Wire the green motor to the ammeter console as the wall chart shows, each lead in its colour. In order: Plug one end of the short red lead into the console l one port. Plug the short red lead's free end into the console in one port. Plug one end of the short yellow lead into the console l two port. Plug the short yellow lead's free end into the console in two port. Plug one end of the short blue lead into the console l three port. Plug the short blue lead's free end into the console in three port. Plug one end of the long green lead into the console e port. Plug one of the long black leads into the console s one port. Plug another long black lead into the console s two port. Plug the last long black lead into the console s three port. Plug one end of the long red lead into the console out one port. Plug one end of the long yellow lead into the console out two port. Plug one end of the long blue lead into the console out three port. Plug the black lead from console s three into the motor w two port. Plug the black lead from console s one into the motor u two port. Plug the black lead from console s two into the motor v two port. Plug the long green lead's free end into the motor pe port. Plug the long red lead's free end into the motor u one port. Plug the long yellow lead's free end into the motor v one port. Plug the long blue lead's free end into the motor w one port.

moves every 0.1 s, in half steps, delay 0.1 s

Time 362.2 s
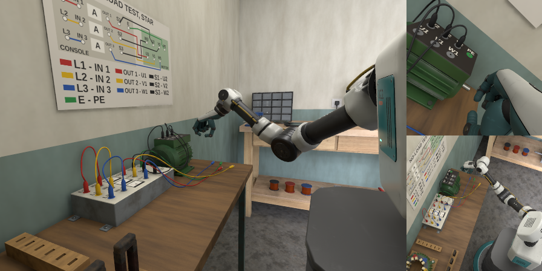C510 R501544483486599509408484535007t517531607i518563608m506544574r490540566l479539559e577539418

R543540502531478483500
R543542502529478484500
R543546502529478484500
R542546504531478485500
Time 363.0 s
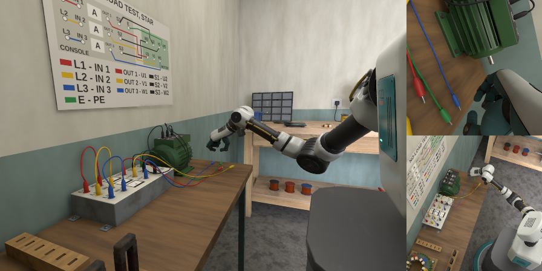C510 R518563487499588547400498502007t517531607i518563608m506544574r490540566l479539559e598548415

R511508499507494498500
R503500497502498499500
hold
hold
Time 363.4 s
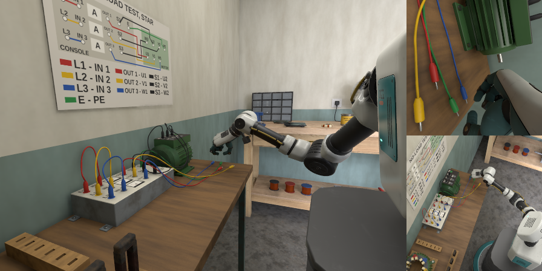C510 R520565487499586551400500498007t517531607i518563608m506544574r490540566l479539559e599549415

hold
hold
R500508498
R500522498
R499536496
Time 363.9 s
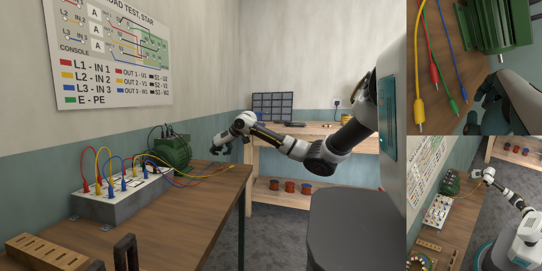C510 R520567487499586551400500498007t517531607i518563608m506544574r490540566l479539559e599550414

R499542496500498502500
R500540498
R500532498
R500520498
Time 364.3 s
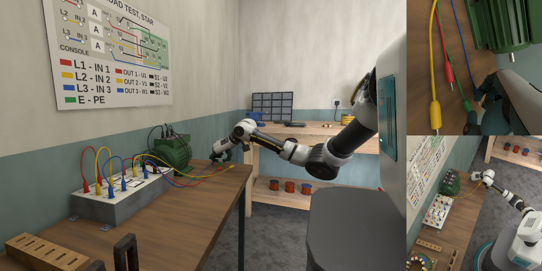C510 R520575487498586550400499497007t517531607i518563608m506544574r490540566l479539559e600552412

R501512496t500503500i501495500
R501506496
Rt500503500i500495500
R502508499t500503500i500495500
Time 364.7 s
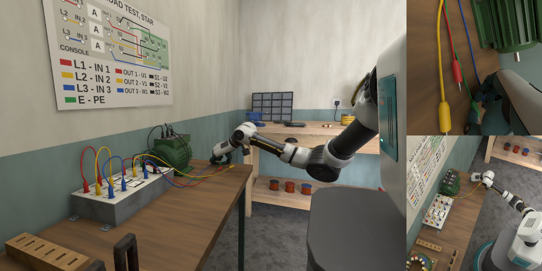C510 R519577487498586551400499497004t517533607i518561608m506544574r490540566l479539559e600553411

Ri501495500
Rt501498500i500500501
Rt501501498i500497498m500500499r500500499
Rt501505497i501494497m500500497r500500497l500500497
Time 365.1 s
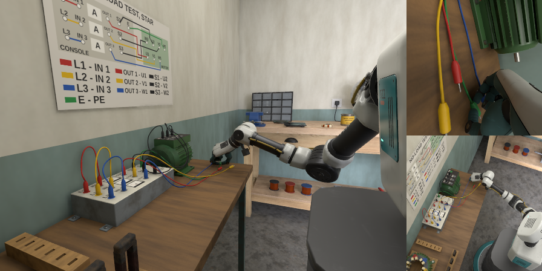C510 R519577487497586551400499497002t517534606i518558607m506544574r490540566l479539559e599553411

R505502497t502511495i502490495
R503496497t502513494i502489495m500500497r500500497
R501482496i502488494m500500497r500500497l501501498
R497464497498502500500t503514492i503487493m500500497l501501498
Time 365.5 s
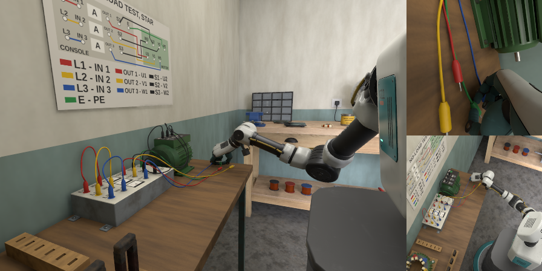C510 R519577487498586550400499497001t517535606i519557606m507544571r490540563l479540556e599553411

R486438497496504501500t502513493i502488494m500500497r500500497l501501498
R474422496493506504500t502509496i500492497m500500497r500501497l500500498
R460410494488508507500t501507497i501494498m500500497l500500498
R450404496484510508500t501507496m500500497r500501497l500500498
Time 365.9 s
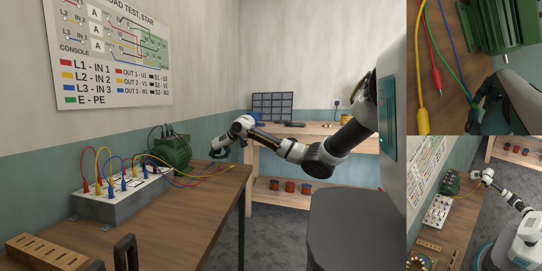C510 R517567487498588548400498500001t517535606i519557607m507544567r490540559l479541554e595550414

R444404494479514511500m500500497l500501498
R442408494476516513500m500501498r500501498
R446418495474518514500
R448428495471518516500
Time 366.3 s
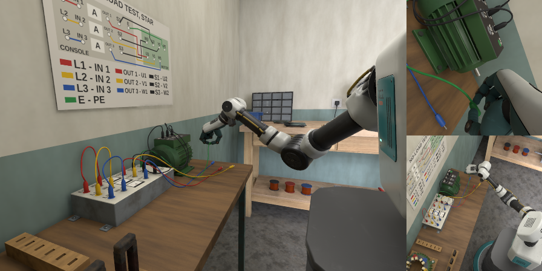C510 R504547485494594533401490511001t517535606i519557608m507544563r490541556l478541551e575540417

R452440494471520516500i501494497r499502499
R456448495471520516500
R458456494471520516500
R460462494471520516500
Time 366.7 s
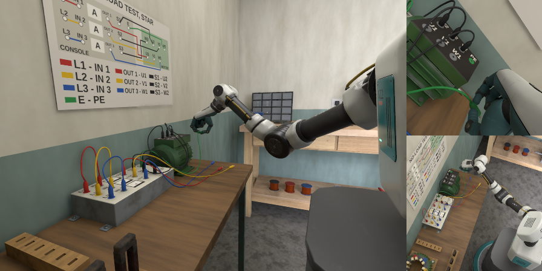C510 R495537485489598516405485526001t517535606i519557608m507545563r490543556l478542551e566533418

R462468495473518516500
R466472496473518516500
R466476496471520518500
R468480496471520518500
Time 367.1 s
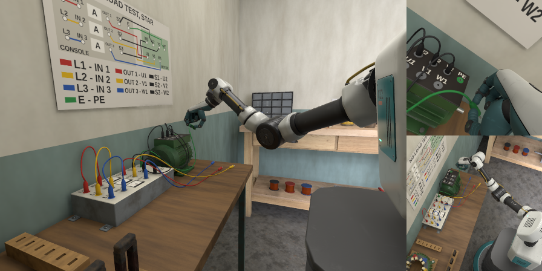C510 R487531483479598498411481542001t517535606i519557608m507545563r490543556l478542551e560526418

R468484496471520516500
R470486495471520516500
R472488495471518516500
R472492495471518516500
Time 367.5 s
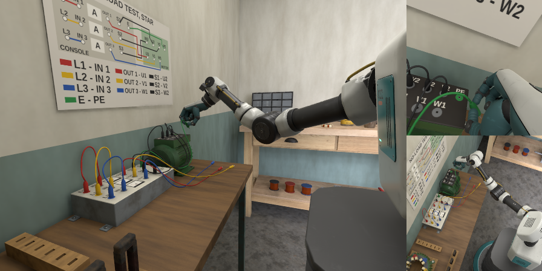C510 R478528482465591480422483560001t517535606i519557608m507545563r490543556l478542551e556521418

R472492495471520516500
R475496494473520516500
R475498494473520516500
R475500494471520516500
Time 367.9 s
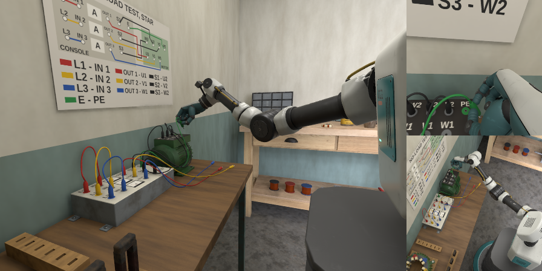C510 R473527482453583470431487571001t517535606i519557608m507545563r490543556l478542551e555521418

R477500494471518516500
R479500495474518514500
R483500496476516513500
R487498495484510508500
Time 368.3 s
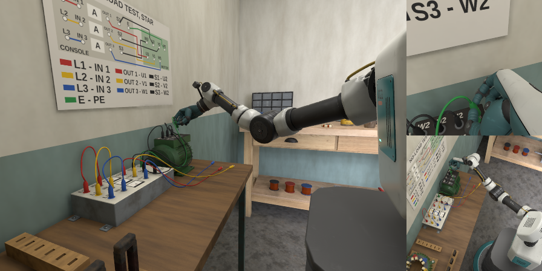C510 R467528481440570461442496581001t517535606i519557608m507545563r490543556l478542551e554522417

R493498494492506506500
R497496495
hold
hold
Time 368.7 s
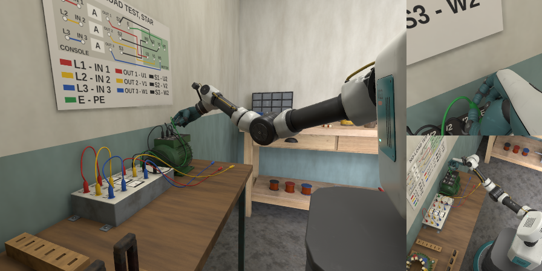C510 R465528481435564459447499585001t517535606i519557608m507545563r490543556l478542551e554523416

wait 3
R505502497500500502500
R509506496500500506500
R511510497500500508500
R509510496502498509500
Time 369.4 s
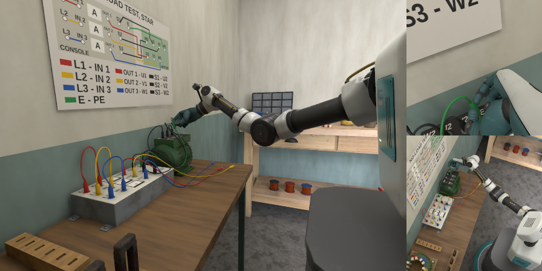C510 R466529481434563459447498585001t517535606i519557608m507545563r490543556l478542551e556525416

R505508497
R499506498
R496504499
R497504497
